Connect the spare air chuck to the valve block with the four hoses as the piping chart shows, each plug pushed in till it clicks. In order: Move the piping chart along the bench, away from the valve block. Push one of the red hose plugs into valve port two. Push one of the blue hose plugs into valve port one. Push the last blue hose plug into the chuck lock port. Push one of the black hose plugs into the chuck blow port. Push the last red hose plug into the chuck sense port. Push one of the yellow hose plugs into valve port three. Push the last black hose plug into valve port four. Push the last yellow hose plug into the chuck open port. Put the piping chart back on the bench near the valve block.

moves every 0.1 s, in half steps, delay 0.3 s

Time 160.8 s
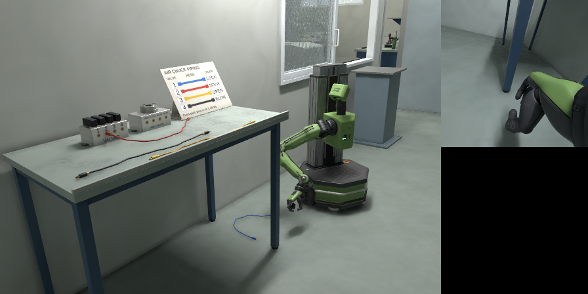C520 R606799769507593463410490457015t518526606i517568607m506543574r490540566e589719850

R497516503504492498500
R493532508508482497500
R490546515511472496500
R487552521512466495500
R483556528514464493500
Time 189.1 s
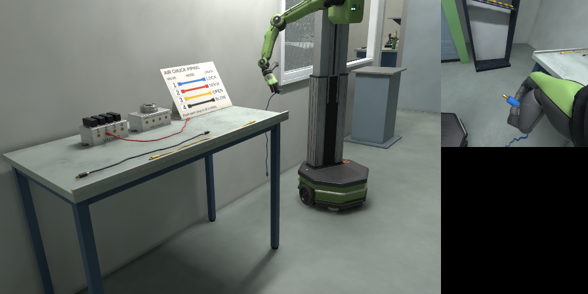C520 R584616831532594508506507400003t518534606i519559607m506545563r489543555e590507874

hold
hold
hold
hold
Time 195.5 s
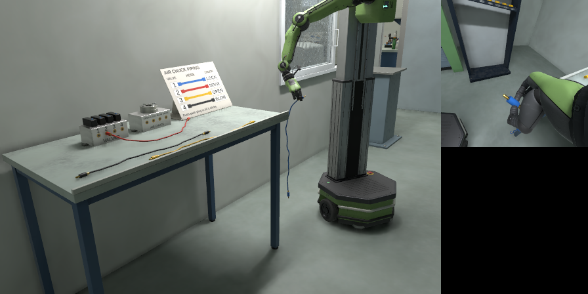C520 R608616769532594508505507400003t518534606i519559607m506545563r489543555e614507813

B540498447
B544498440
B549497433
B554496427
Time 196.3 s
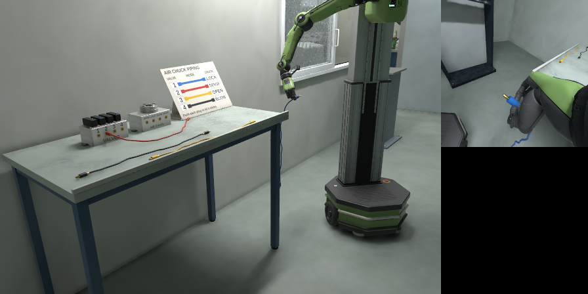C520 R602616776533594499477507403003t518534606i519559607m506545563r489543555e621507815

B565495414
B564495415
B564495415
B562495418
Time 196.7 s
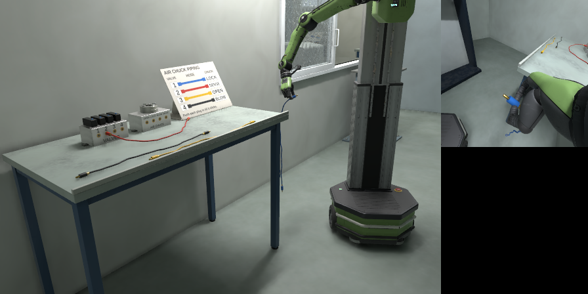C520 R599616781532594490454507412003t518534606i519559607m506545563r489543555e626507816

B559495422
B556495426
B552496432
B547497439
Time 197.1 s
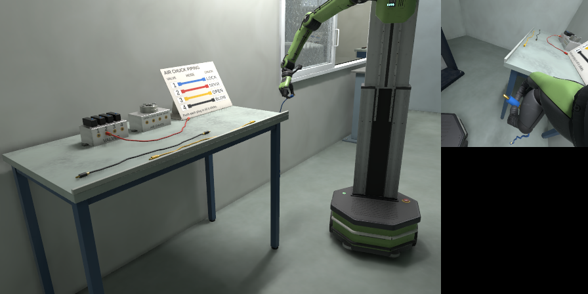C520 R597616787529594483434507425003t518534606i519559607m506545563r489543555e632507814

B542497445
B537497452
R500498500 B530498461
B523498471
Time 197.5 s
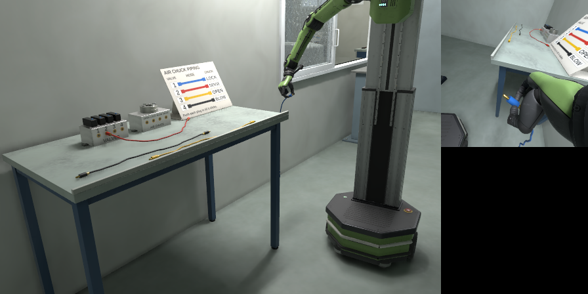C520 R597616793525594477420507440003t518534606i519559607m506545563r489543555e636507812

B516499479
R502500499501500502500 B510499487
hold
hold
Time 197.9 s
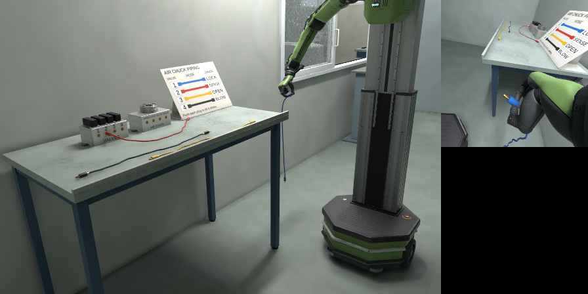C520 R596616796522594475413507450003t518534606i519559607m506545563r489543555e638507811

hold
hold
hold
hold
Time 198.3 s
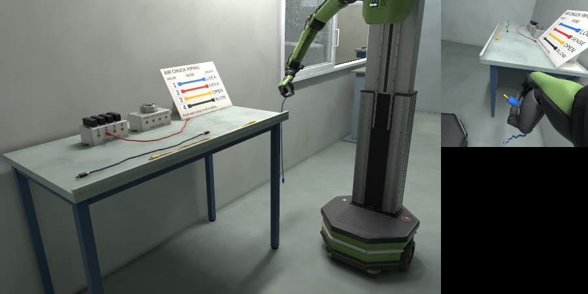C520 R596616796522594474413507452003t518534606i519559607m506545563r489543555e638507810

hold
hold
R500500500500500500500 B500500500
hold
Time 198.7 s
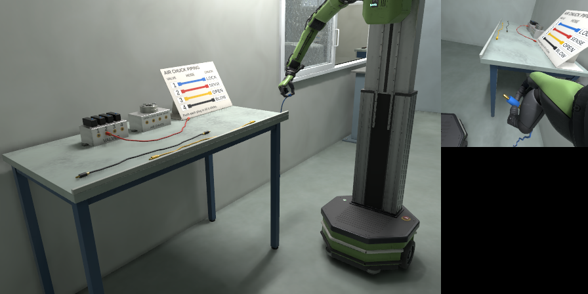C520 R597616797521594474412507452003t518534606i519559607m506545563r489543555e638507810

hold
hold
hold
hold
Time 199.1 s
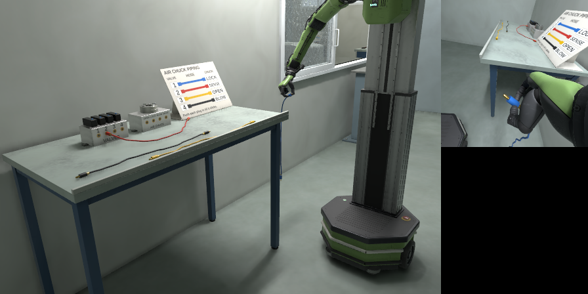C520 R597616797521594474412507452003t518534606i519559607m506545563r489543555e639507810

hold
hold
hold
hold
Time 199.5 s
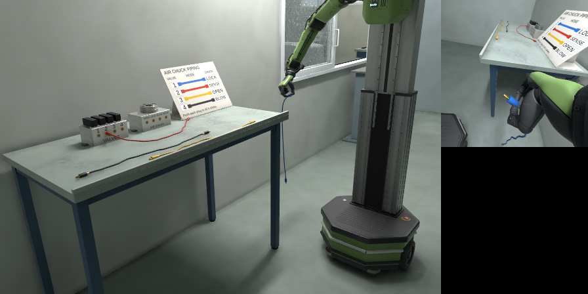C520 R597616797521594474412507452003t518534606i519559607m506545563r489543555e639507810

hold
hold
hold
hold
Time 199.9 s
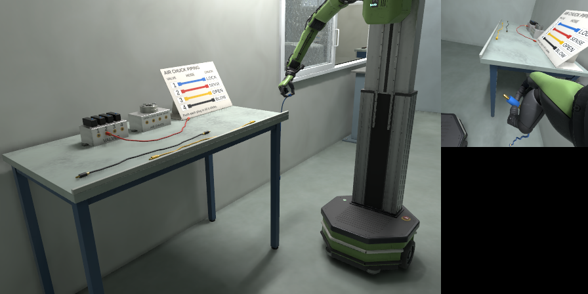C520 R597616797521594474412507452003t518534606i519559607m506545563r489543555e638507810

hold
hold
hold
hold
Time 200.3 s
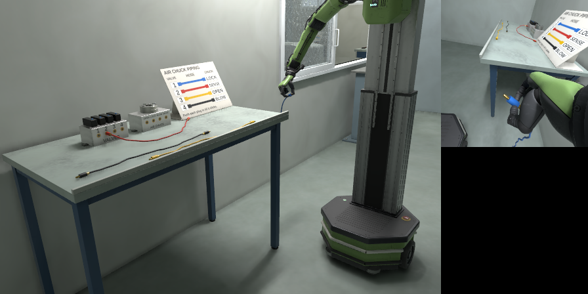C520 R597616797521594474412507452003t518534606i519559607m506545563r489543555e638507810

hold
hold
hold
hold
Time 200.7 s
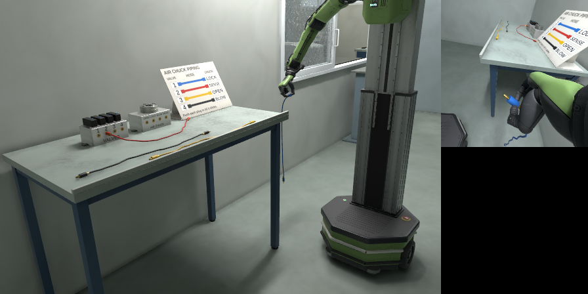C520 R597616797521594474412507452003t518534606i519559607m506545563r489543555e638507810

hold
hold
hold
hold
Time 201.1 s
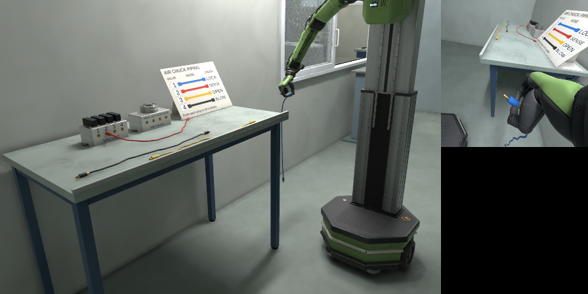C520 R597616797521594474412507452003t518534606i519559607m506545563r489543555e638507810

hold
hold
hold
hold
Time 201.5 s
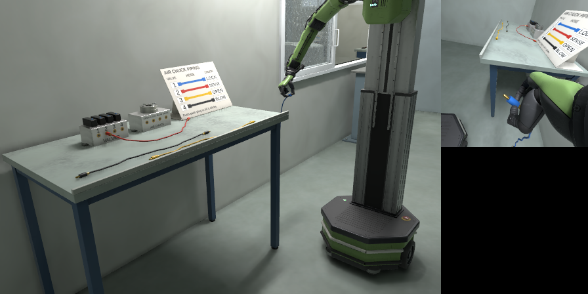C520 R597616797521594474412507452003t518534606i519559607m506545563r489543555e638507810

Rt501507497i501495498
hold
hold
hold
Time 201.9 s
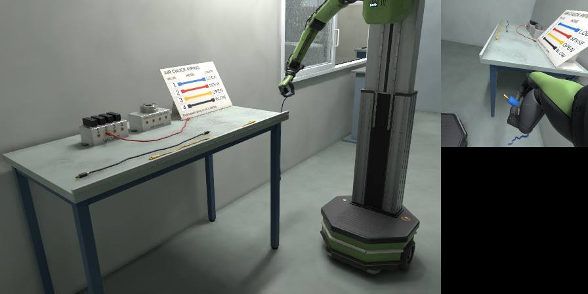C520 R597616797521594474412507452003t518534606i519559607m506545563r489543555e638507810

hold
hold
hold
hold
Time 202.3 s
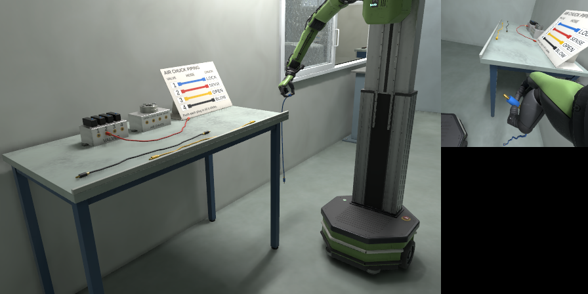C520 R597616797521594474412507452003t518534606i519559608m506545563r489543555e638507810

hold
hold
hold
hold
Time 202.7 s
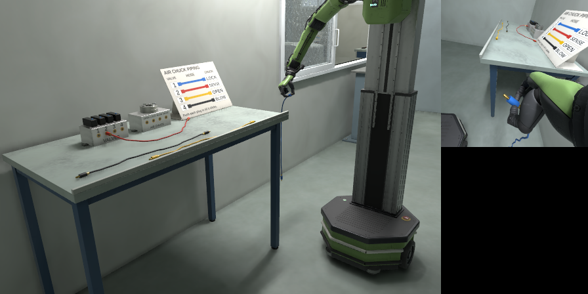C520 R597616797521594474412507452003t518534606i519559608m506545563r489543555e638507810

hold
hold
hold
hold
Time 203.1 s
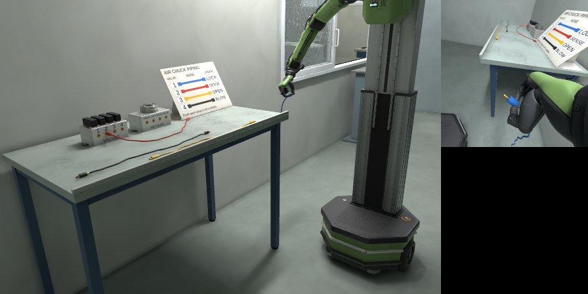C520 R597616797521594474412507452003t518534606i519559608m506545563r489543555e638507810

hold
hold
hold
hold
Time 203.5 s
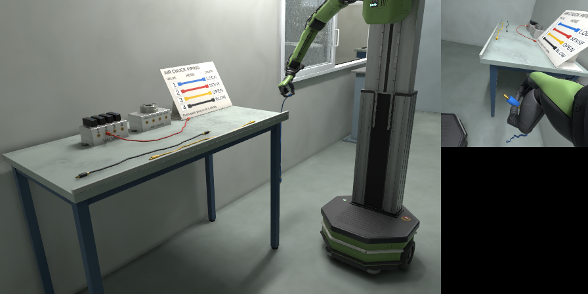C520 R597616797521594474412507452003t518534606i519559608m506545563r489543555e638507810

hold
hold
hold
hold
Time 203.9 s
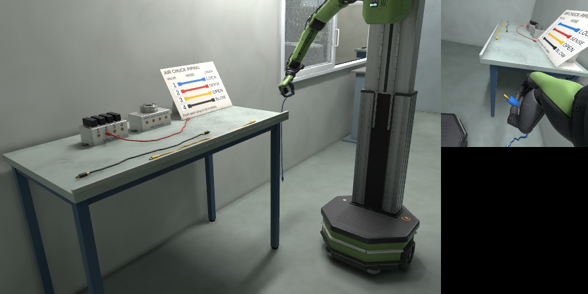C520 R597616797521594474412507452003t518534606i519559608m506545563r489543555e638507810

hold
hold
hold
hold
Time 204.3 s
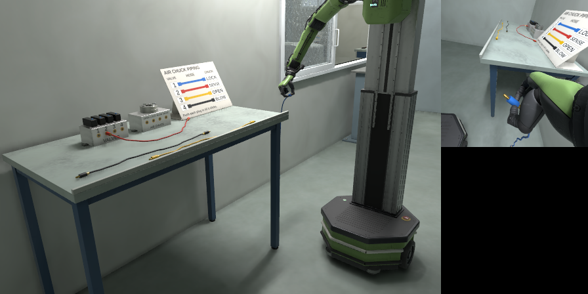C520 R597616797521594474412507452003t518534606i519559608m506545563r489543555e638507810

hold
hold
hold
hold
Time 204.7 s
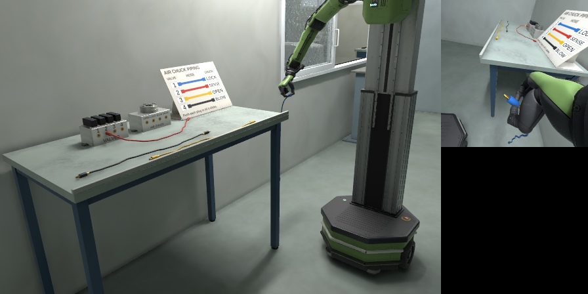C520 R597616797521594474412507452003t518534606i519559608m506545563r489543555e638507810

hold
hold
hold
hold
